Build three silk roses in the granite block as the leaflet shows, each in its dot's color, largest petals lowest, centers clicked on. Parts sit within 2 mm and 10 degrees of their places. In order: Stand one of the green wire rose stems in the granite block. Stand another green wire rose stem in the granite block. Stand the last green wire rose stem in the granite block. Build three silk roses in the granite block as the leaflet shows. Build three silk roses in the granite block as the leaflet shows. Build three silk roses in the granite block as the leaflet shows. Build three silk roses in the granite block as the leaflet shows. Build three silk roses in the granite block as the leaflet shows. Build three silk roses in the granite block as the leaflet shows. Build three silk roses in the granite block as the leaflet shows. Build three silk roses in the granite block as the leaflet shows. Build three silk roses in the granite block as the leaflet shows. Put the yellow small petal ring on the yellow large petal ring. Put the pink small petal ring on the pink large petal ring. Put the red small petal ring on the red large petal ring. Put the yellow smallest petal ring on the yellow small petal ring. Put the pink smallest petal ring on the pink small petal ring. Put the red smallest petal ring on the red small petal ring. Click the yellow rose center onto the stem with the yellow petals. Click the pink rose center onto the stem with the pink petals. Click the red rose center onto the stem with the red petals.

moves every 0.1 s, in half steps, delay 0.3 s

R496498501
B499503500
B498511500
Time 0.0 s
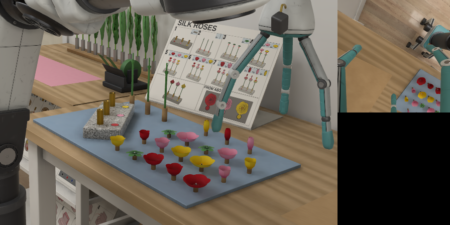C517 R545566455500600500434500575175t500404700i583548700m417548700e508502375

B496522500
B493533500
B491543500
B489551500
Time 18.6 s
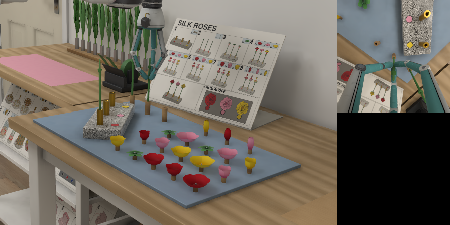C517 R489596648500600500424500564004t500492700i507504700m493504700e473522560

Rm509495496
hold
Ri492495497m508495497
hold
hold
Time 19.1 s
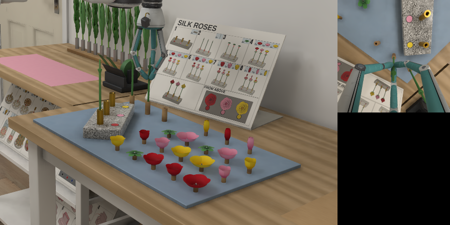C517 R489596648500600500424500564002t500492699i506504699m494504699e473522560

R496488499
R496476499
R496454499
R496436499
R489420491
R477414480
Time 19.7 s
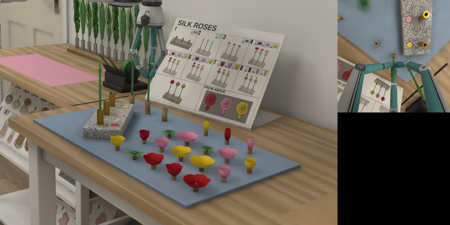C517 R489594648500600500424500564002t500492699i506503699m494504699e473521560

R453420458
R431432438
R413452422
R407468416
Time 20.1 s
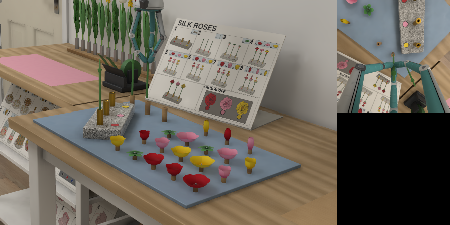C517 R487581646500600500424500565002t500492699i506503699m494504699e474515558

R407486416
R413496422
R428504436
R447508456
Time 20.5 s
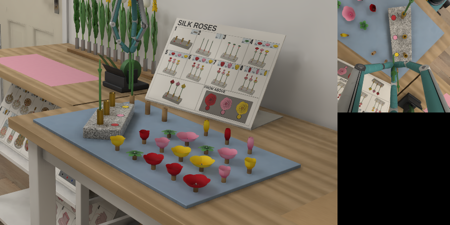C517 R475573635501600501424500564002t500492699i506503699m494504699e480512547

R467506475
hold
hold
hold
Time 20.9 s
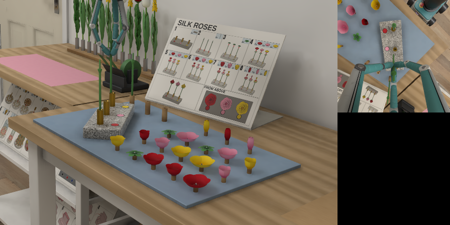C517 R462574623501600500424500564002t500492699i506503699m494504699e484513538

hold
R495504491
R493510483
R492522481
R494530487
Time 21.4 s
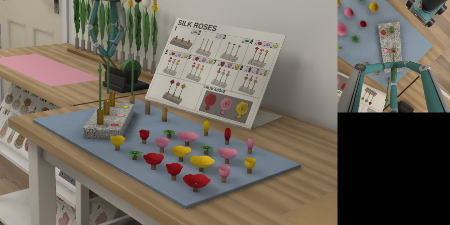C517 R461574622500600500424500565002t500492699i506503699m494504699e484513538

R496538495
R497540499
R497540499
R497538499
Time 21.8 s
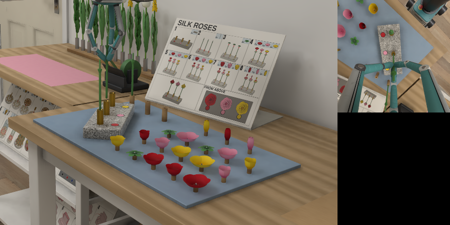C517 R460577620500600500424500564002t500492699i506503699m494504699e485515535

R497534499
R497526499
R498514501
hold
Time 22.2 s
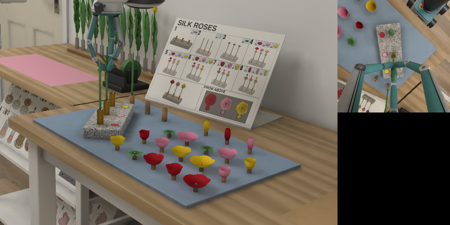C517 R460585619500600500424500564002t500492699i506503699m494504699e485519535

R496500501
hold
hold
Rt500503499i496497498m504497498
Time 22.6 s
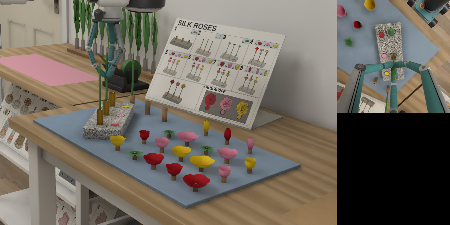C517 R461588619500600500424500564002t500492699i506503699m494504699e485521534

Rt500499500i500500501m500500501
Ri501501500m499501500
Rt500499500i501501500m499501500
Rt500498500i502501499m498501499
Rt500497500i502501500m498501500
Rt500492500i508504500m492504500
Rt500491500i509505500m491505500
hold
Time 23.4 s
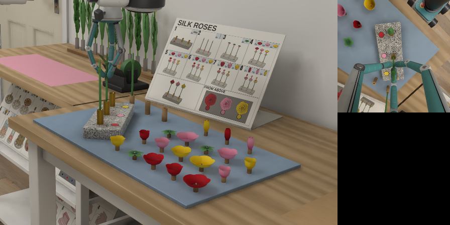C517 R460588619500600500424500564006t500490699i508505699m492505699e485521535

hold
hold
hold
hold
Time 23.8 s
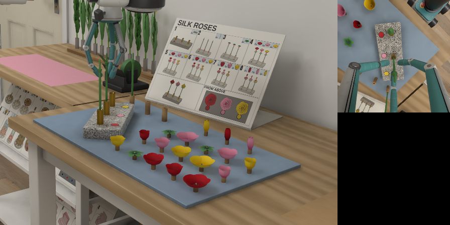C517 R460588619500600500424500564026t500481699i517509699m483510699e485521535

hold
R498480501
R498460501
R496430501500498500500
R496410501500496500500
R499402511500492500500
R506406527500490500500
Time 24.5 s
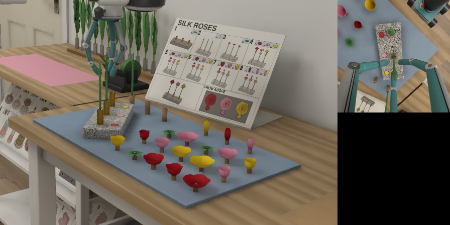C517 R461587619500600500424500564028t500480699i518510699m482510699e485519535

R518426557500486500500
R527446586499482498500
R533474607499480498500
R536498617499478498500
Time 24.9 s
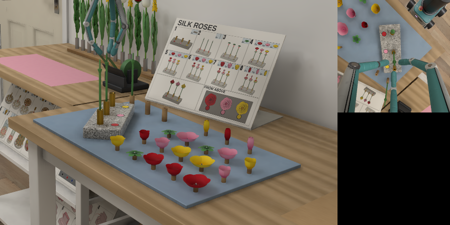C517 R461571621500600500421500562028t500480699i518510699m482510699e484512537

R538522618502478499500
R537536614502480499500
R535546606501484497500
R532550597503488497500
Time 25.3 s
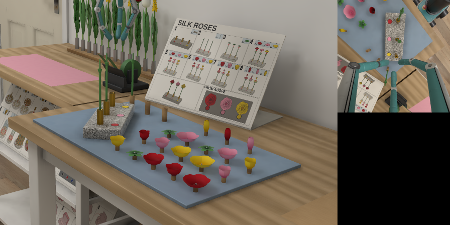C517 R467565637499600499415500552028t500480699i518510699m482510699e478508551

R524544576
R518534553
R511520528
R504510511501500497500
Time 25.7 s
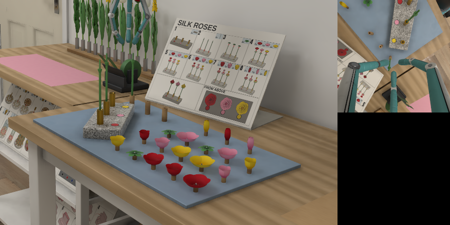C517 R473572656499600499410499543028t500480699i518510699m482510699e466510569

R499502503
hold
hold
hold
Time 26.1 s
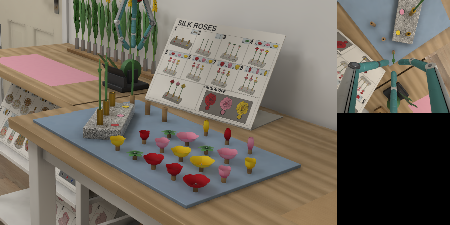C517 R476576663499600500409500542028t500480699i518510699m482510699e460512575

R496512499
R496528499
R496548499
R497560499
R497568499
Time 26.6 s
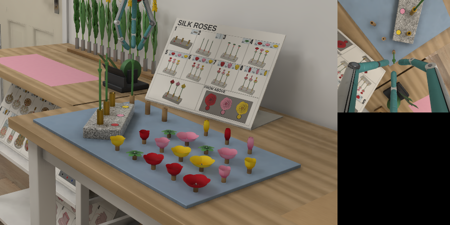C517 R476577663500600500409500542028t500480699i518510699m482510699e460512575

R497568499
R496558499
R496544499
R496526499
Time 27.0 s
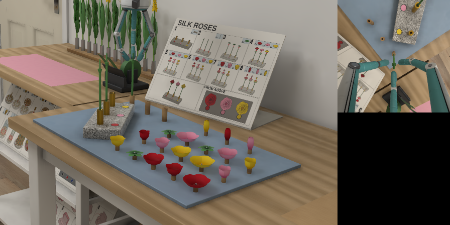C517 R476586663500600500409500542028t500480699i518510699m482510699e461517575

hold
hold
Rt500502500i498499500m502499500
Rt500504500i496498500m504498500
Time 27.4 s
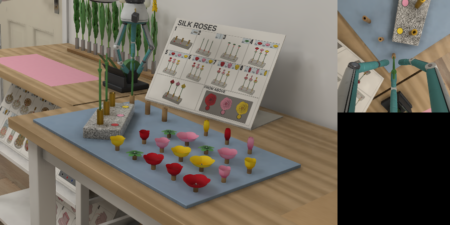C517 R476595663500600500409500542028t500480699i518510699m482510699e461521575

Rt500504500i496498500m504498500
Rt500504500i496498500m504498500
Rt500504500i496498500m504498500
Rt500504500i496498500m504498500
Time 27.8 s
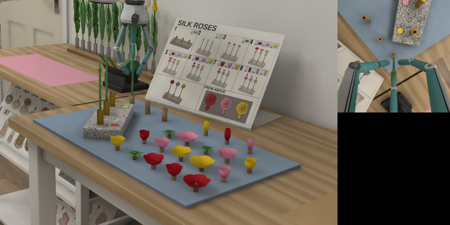C517 R476596663500600500409500542025t500481699i517509699m483510699e461522575

Rt500504500i496498500m504498500
Rt500504500i496498500m504497500
Rt500504500i496498500m504497500
Rt500504500i496498500m504497500
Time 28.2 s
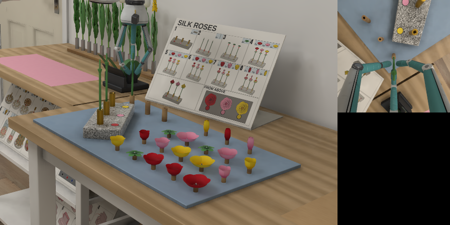C517 R476596663500600500409500542012t500488699i511506699m489507699e461522575

Rt500501500i496497500m501500500
Rt500503499i495497498m505497498
Rt500506497i491495495m509495495
Ri492495496m509495496
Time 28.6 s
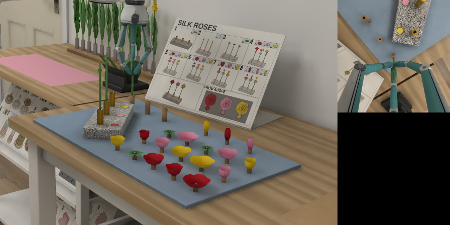C517 R476596663500600500409500542004t500492700i507504700m493504700e461522575

hold
Ri493496497
hold
hold
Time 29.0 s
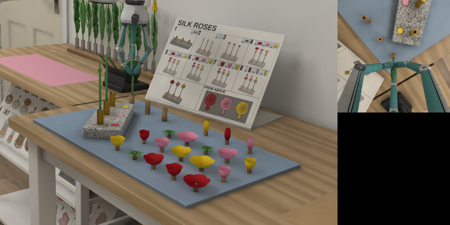C517 R476596663500600500409500542002t500492699i506504699m494503699e461522575

R497490499
R497478499
R496460499
R495442497
R491424492
R485414479
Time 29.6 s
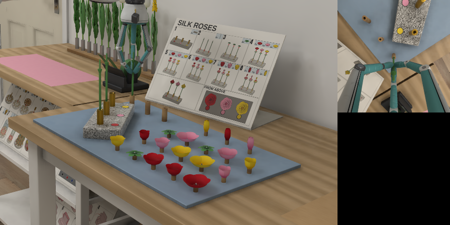C517 R476595663500600500409500542002t500492699i506504699m494504699e461521575

R468418458
R453428435
R444450419
R440470416
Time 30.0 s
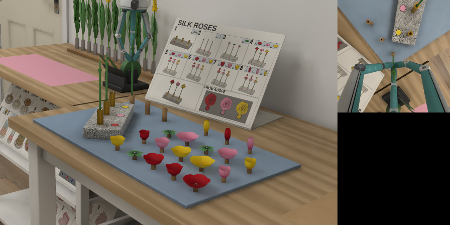C517 R475584662500600500409500542002t500492699i506504699m494504699e462515573

R449490430
R461500449
R477502472i493495497m507495497
hold
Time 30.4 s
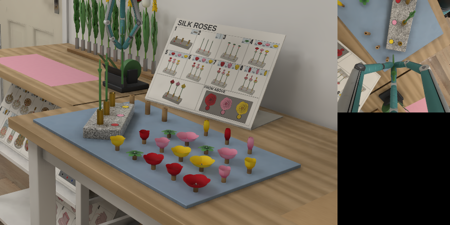C517 R467574650501600501409500542002t500492699i506504699m494504699e472512561

R492500496
hold
hold
hold
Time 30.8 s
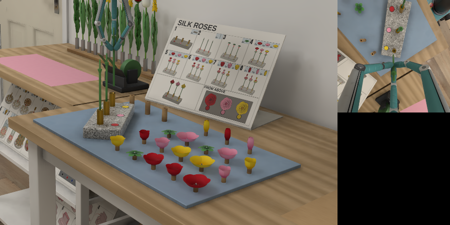C517 R463574643500600500409500542002t500492699i506504699m494503699e476512556

R497502490
R494508481
R496518480
R498528486
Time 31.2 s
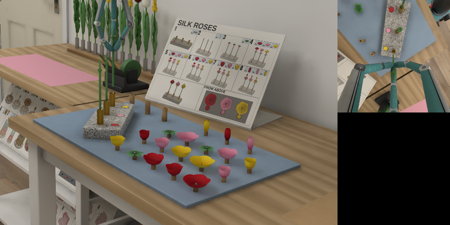C517 R462574643500600500409500542002t500492699i506503699m494503699e476512556

R498536494
R497540499
R498542501
R500540500
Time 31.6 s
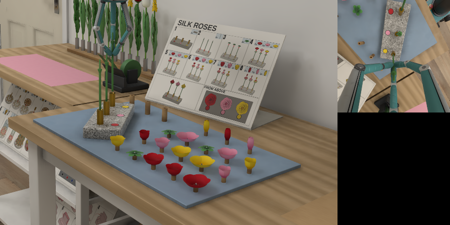C517 R462578640500600500409500542002t500492699i506503699m494503699e477514553

R500534500
R498526501
hold
hold
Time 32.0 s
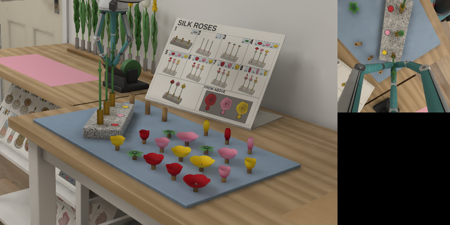C517 R462585640500600500409500542002t500492699i506503699m494503699e477518553

hold
hold
R498498501t500503499i496497498m503497498
Rt500501500i500500501m500500501
Rt500499500i501501500m499501500
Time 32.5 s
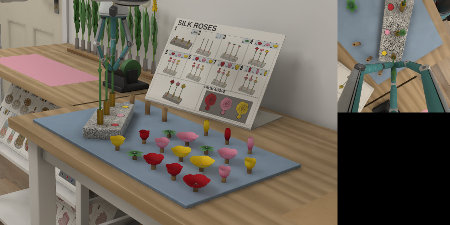C517 R462588640500600500409500542002t500492699i506503699m494503699e478520553

Rt500498500i502501500m499501500
Rt500498499i502501499m498501499
Rt500497500i502501500m498501500
Rt500491500i508504500m492505500
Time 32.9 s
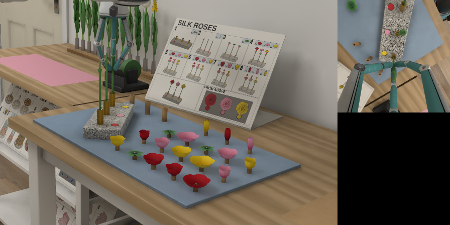C517 R463588641500600500409500542005t500490699i507505699m492504699e478520553

Rt500491501i509505500m492505500
Ri507504500
hold
hold
hold
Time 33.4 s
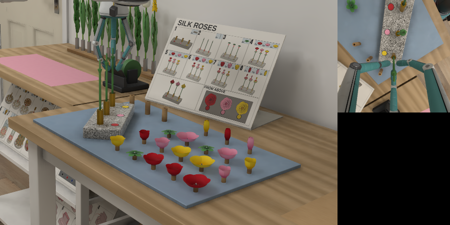C517 R463588641500600500409500542022t500482699i515508699m485508699e478520553

R496480499
R496460499t500499500
R496428501
R497410499500496500500t500497500i503502500m497502500
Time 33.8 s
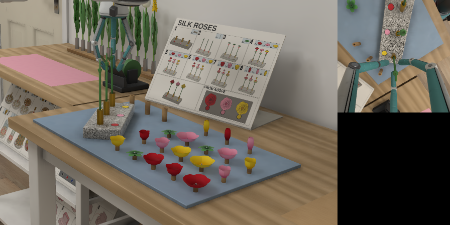C517 R463588641500600500409500542027t500480699i517510699m483510699e478520553

R507404489500478500500t500492500i508505500m492505500
R518414478500456500500t500490500i509505500m490506500
R539438457500430500500
R557466441499410498500
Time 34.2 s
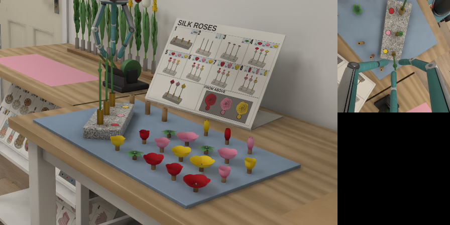C517 R463579641500600500409500542029t500479699i518510699m482510699e477515553

R565494432499398498500
R565514432500394500500
R558530438498392501500
R556540443498390501500
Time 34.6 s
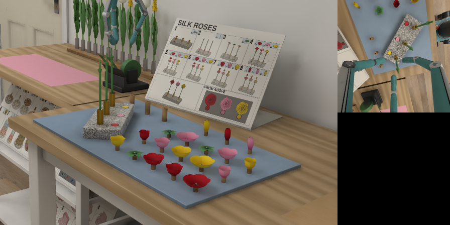C517 R470567633500600500400500500050t500469699i527515699m472516699e480509547

R551546447499390498500
R547552450499390498500
R545554450500390500500
R546558452500390500500
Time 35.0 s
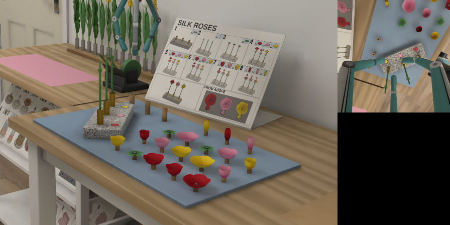C517 R481572622500600500420500440050t500469699i527515699m472516699e485512536

R546564452500390500500e511526446
R545568450500390500500
R547574450500390500500
R549582447500394500500
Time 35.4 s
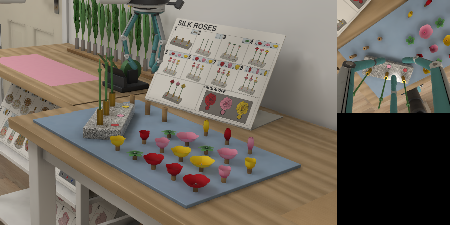C517 R489582614500600500472500404050t500469699i527515699m472516699e488517526

R551588447500414500500
R547586450502440499500
R538572459502466499500
R527554471
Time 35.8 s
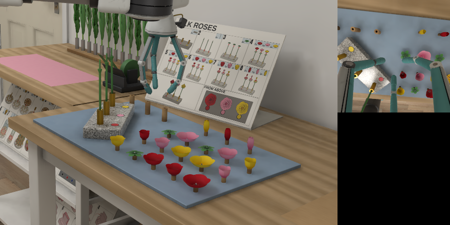C517 R498596605500600500535500406050t500469699i527515699m472516699e489522518

R514530483
hold
R499502498499500498500
hold
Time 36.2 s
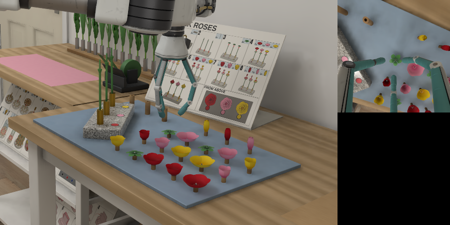C517 R505608598500600500553500415050t500469699i527515699m472516699e489528511

hold
hold
R498512501
R498528501
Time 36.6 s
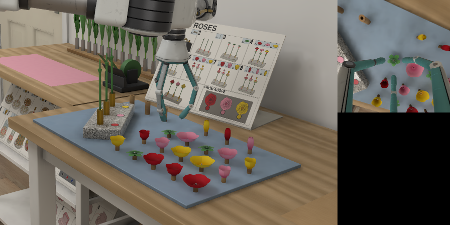C517 R505609598500600500553500415050t500469699i527515699m472516699e489529510

R498548501
R498556501
R496554499
R496544499
